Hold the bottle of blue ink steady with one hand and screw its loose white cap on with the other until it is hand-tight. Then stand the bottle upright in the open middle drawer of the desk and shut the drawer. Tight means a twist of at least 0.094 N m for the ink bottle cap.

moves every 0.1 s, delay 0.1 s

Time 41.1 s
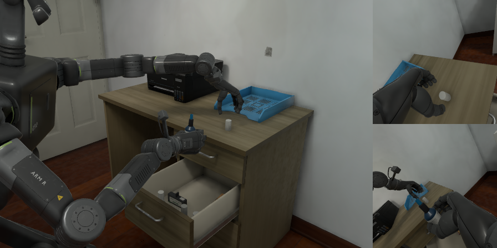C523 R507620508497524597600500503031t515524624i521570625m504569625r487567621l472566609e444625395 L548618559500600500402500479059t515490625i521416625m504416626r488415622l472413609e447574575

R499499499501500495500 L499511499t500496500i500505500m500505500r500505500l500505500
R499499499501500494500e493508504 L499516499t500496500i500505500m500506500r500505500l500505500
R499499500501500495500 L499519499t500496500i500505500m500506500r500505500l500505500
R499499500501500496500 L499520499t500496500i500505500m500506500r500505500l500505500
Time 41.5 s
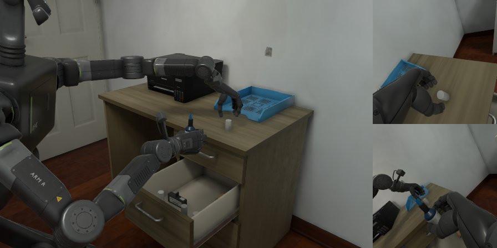C523 R507620508498524597600494503031t515524624i521570625m504569625r487567621l472566609e441627396 L548623559500600500402500479047t515485625i521423626m504424626r488422622l472421609e447577575

R499499499 L499518499t500496500i500505500m500506500r500505500l500505500
L500515499t500495500i500505500m500506500r500506500l500505500e501505497
L500509499t500495500i500506500m500506500r500506500l500505500
L499503499t499494500i500506500m500506500r500506500l500505500
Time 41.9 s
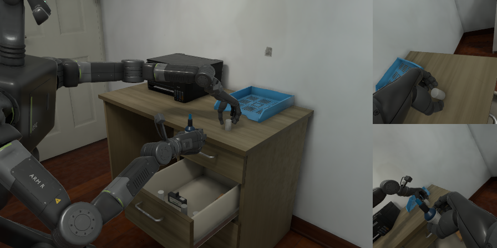C523 R507620508499523597600491503031t515524624i521570625m504569625r487567621l472566609e441628396 L548631559500600500402500479035t516480625i521429626m504431626r488429622l472427609e447580574

Lt499494500i500506500m500506500r500506500l500505500
L498499499t500494500i500506500m500506500r500506500l500505500
Lt500494500i500506500m500506500r500506500l500505500
Lt500496500i500506500m500503500r500506500l501506500
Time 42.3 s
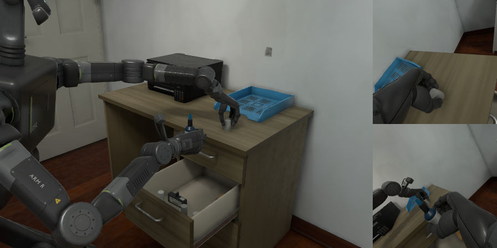C523 R507620508499523597600491503031t515524624i521570625m504569625r487567621l472566609e441628396 L548631559500600500402500479021t515474625i521437626m504438626r488437622l472433609e447580574

Lt500499499i500506500m500501499r500506500l501506500
Lt500493498i500503499m500503498r500506500l500507500
Lt501484496i500505498m501505498l500506500
L499498499t502480495i500507497m501506498
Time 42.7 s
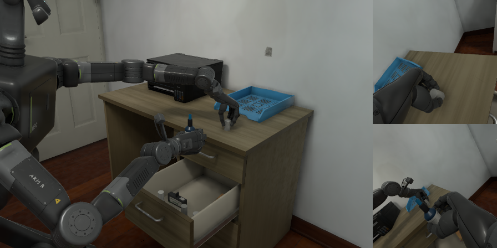C523 R507620508499523597600491503031t515524624i521570625m504569625r487567621l472566609e441628396 L548631559500600500402500479018t515473625i521440626m504439625r488444622l472441609e447580574

L499495499
L499490499t501483495i499508497m500508497
L499479499
L499467498
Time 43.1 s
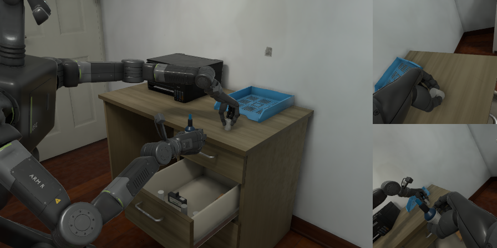C523 R507620508499523597600491503031t515524624i521570625m504569625r487567621l472566609e441628396 L548629559500600500402500479016t516471625i521440626m504438626r488446622l473444609e447579575

L495457494500497499500
L490453487500493500500
L480451475500485500500e500476501
L472452464501478501500t500482495i500510497e502474496
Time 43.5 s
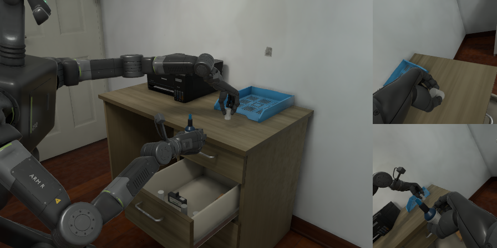C523 R507620508499523597600491503031t515524624i521570625m504569625r487567621l472566609e441628396 L546613556500600499404500473016t516471625i521440626m503438626r488446622l473444609e447571576

L465454456501472500500t500480494i500511496m501509496e507474489
L462456452500470501500t501478493i499512496m501510496e512476480
Re499502502 L461463451500468501500e515478474
L461472451501469501500e518480467
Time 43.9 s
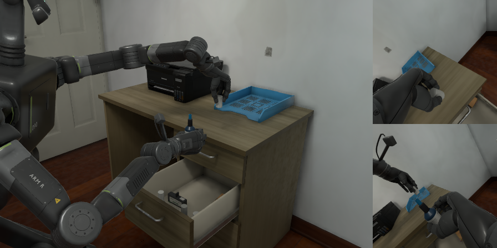C523 R507620508499523597600491503031t515524624i521570625m504569625r487567621l472566609e441628396 L532596539501600499420500440016t515470625i521440625m503438626r488446622l473444609e450561570

L461484450501469501500e517479464
L461491450500469501500e515474461
L462497452500470501500e511469460
L465498456500472501500e506462459
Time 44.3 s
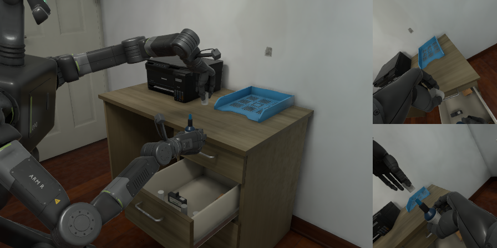C523 R507620508499523597600491503031t515524624i521570625m504569625r487567621l472566609e440628396 L517590520501600500452500412016t515470625i521440626m503438626r488446622l473444609e455552557

L473498467501478501500e502468466
L481499478500485501500e501478475
L490500489500492501500e501490485
Lt500485496i500509497m501508497
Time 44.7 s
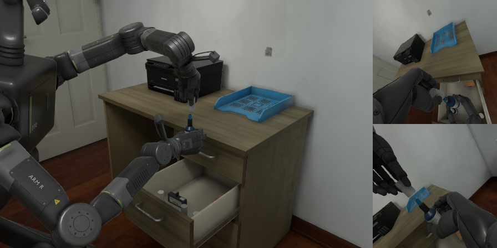C523 R507620508499523597600491503031t515524624i521570625m504569625r487567621l472566609e441628396 L508590508501600501477501403016t515470625i521440626m503438626r488446622l473444609e455542547

hold
hold
Lt500484495i499508497
hold
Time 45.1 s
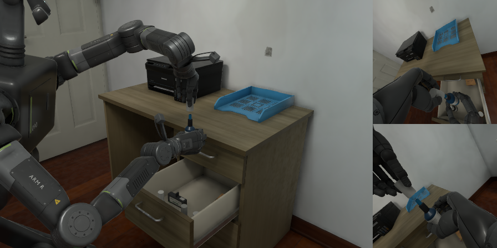C523 R507620508499523597600491503031t515524624i521570625m504569625r487567621l472566609e441628396 L508590508500600501478501402017t515471625i521440625m504438626r488446622l473444609e455541546

hold
L499500500
hold
hold
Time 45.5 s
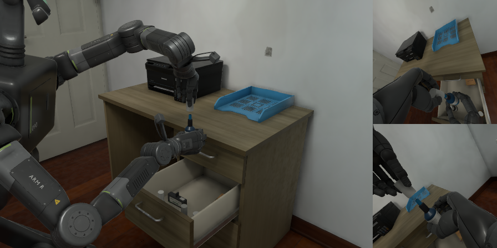C523 R507620508499523597600491503031t515524624i521570625m504569625r487567621l472566609e440628396 L508590508500600501478501402016t515471625i521440625m504438626r488446622l473444609e456542546

hold
L499500500
Re498503503 L499503501500500501500e499497498
L500507501e499497498
L500511501500500502500e500498496
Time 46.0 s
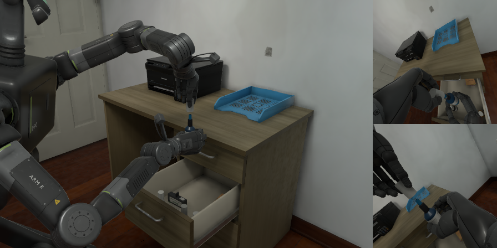C523 R507620508499523597600491503031t515524624i521570625m504569625r487567621l472566609e440629397 L508592508499600500478500402016t515471625i521440625m504438626r488446622l473444609e455541546

L500515501e501500496
L500518501e500498496
L499517501e501498495
L499515500e500498496
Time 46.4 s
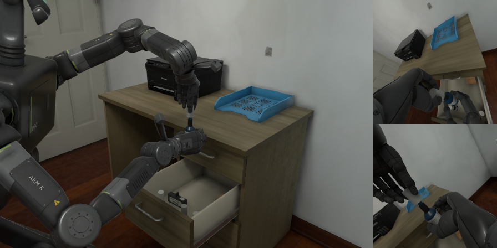C523 R507620508499523597600491503031t515524624i521570625m504569625r487567621l472566609e440629397 L508598509497600501478500402016t515471625i521440625m504438626r488446622l473444609e455540545

L499512500e502501496
L499510500e501500496
L499507500
L499505500501502500500
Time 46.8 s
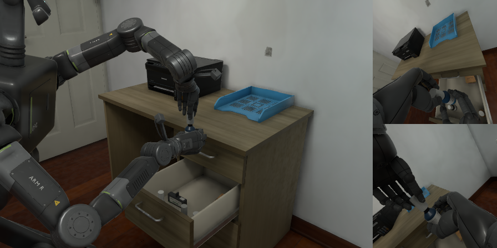C523 R507620508499523597600491503031t515524624i521570625m504569625r487567621l472566609e440630397 L508603509498600501478500402016t515471625i521440625m504438626r488446622l473444609e455540544

L499501499500512500500
L499500499500524500500
L499500499500538500500
L499500499500548500500
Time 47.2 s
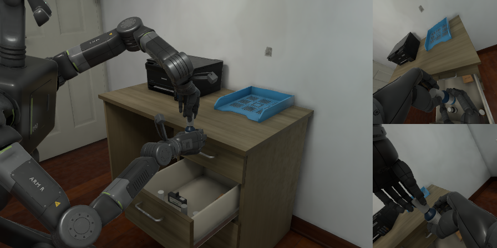C523 R507620508499523597600491503031t515524624i521570625m504569625r487567621l472566609e440630397 L508604509497600502458500409016t515471625i521440625m504438626r488446622l473444609e453539550

L499499499500553500500i500509497m500509496
L499499499499554500500t501481494i500510497m500510496
L498500499499554500500t501479493i499511496m501510496e479509544
Re498500502 L498500499499555500500t501478493i499511496
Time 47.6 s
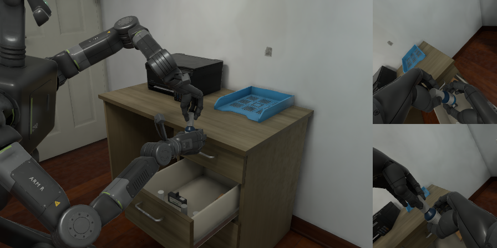C523 R507620508499523597600491503031t515524624i520570625m504569625r487567621l472566609e440629397 L508605508499600503408500460016t515471625i521441625m503439626r488446622l473444609e446541567

L498500499500554499500
L498502499499553500500e482521532
L499499499499550500500
L498499499499547500500
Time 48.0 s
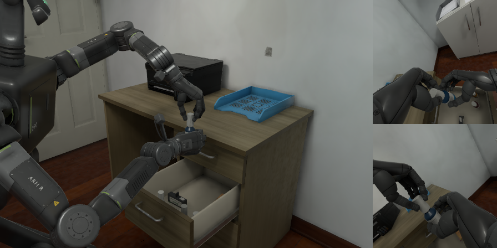C523 R507620508499523597600491503031t515524624i520571625m504569625r487567621l472566609e439630397 L507605508501600503405500532016t516471625i521441625m504439626r488446622l473444609e439547580

L498499500499544499500
L499499499499543500500e504532506
L499500499499543500500e511540499
L498501500499545501500
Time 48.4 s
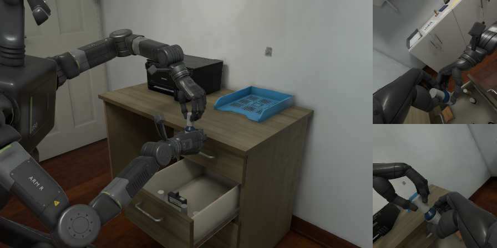C523 R507620508499523597600491503031t515524624i520571625m504569625r487566621l472566609e439630397 L507604508503600502440500580016t516471625i521441625m504439626r488446622l473444609e439559583

L498500500499549501500
L497499499499546501500
R499498499 L497499498499539501500
L498500499500525501500
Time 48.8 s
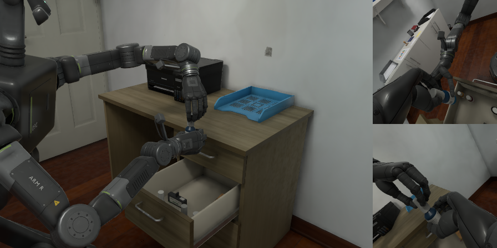C523 R507620508499523597600491503031t515524624i520571625m504569625r487566621l472566609e439630397 L507605508504600500497500600016t516471625i521441625m504439626r488446622l473444609e446566576

L498500499500512501500
hold
hold
L499499498t499482495i499508497m500509496
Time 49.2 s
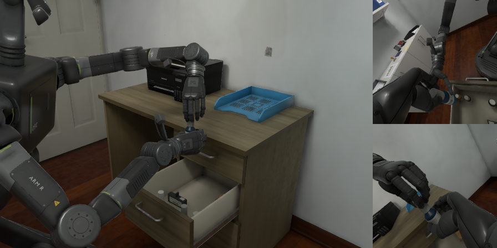C523 R507620508499523597600491503031t515524624i520571625m504569625r487566621l472566609e439630397 L506605508503600499514500599016t516471625i521441625m504439626r488446622l473444609e448567574

Lt499490498i500505499m500506498
Lt500498500i500501500m500501500
Lt500501500i500499500m501499500r500499500l500499500
Lm501498500r500498500l500498500
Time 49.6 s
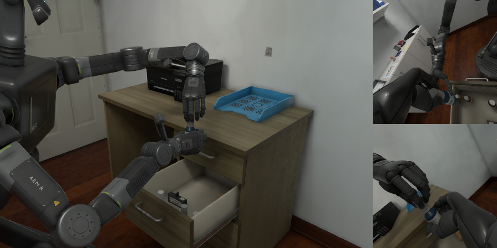C523 R507620508499523597600491503031t515524624i520571625m504569625r487566621l472566609e439630397 L506605508503600499514500599018t516472625i521440626m504438626r488446622l473444609e448567574

Lt500501499i500498499m500498499r500497500l500497500
Lt500502500i500498500m500497500r500497500l500497500
Lt500506500i500492500m500493500r500491500l500491500
Lt499511499i500487500m500489499r500483500l500483500
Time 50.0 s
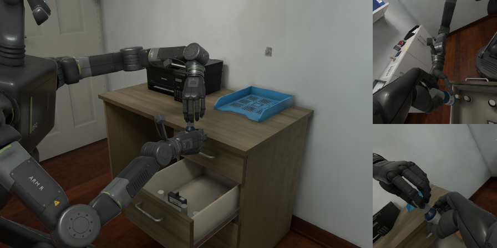C523 R507620508499523597600491503031t515524624i520571625m504569625r487566621l472566609e439630397 L506605508503600499514501599023t516475625i521437625m504435626r488442622l472441609e448567574

Lt499509499m500490499
Lt499503500r500490500l500489500
Lm500498500r500495500
hold
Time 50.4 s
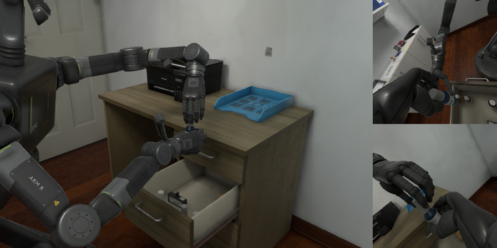C523 R507620508499523597600491503031t515524624i520571625m504569625r487567621l472566609e439630397 L506605508503600499514501599043t515483624i521425625m504424625r488426622l472424610e448567574

hold
hold
L499499499500496500500
L500499499500486500500
L500499500501474500500
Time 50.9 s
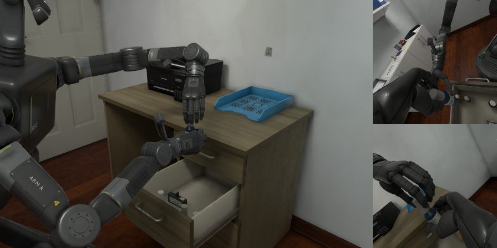C523 R507620508499523597600491503031t515524624i520571625m504569625r487567621l472566609e439630397 L507605508502600499506501600042t515482625i521425625m504424625r488424622l472422610e447567575

L500498500501461500500e481490522
L500498500500453500500
L500499499500451499500
L500499498500453500500
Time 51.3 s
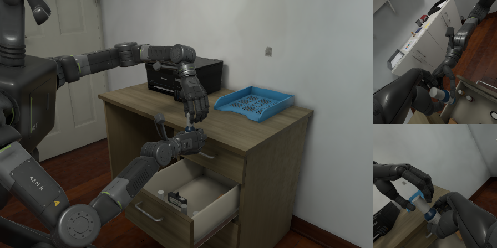C523 R507620508499523597600491503031t515524624i520571625m504569625r487567621l472566609e439630397 L507605509503600501451500587042t515482625i521425625m504424625r488424622l472422610e440562583

L501499498500454500500e495480501
L501498499500454500500
L500498499500453500500e508492490
L500499499500449500500
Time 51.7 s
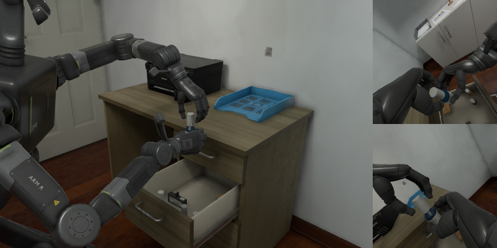C523 R507620508499523597600491503031t515524624i520571625m504569625r487567621l472566609e439630397 L507605508501600503409500542042t515482625i521425625m504424625r488424622l472422610e439556582

L500499499500446500500
L500498499501445500500
L499498499501445500500e526486459
L500498499501444500500e525485455
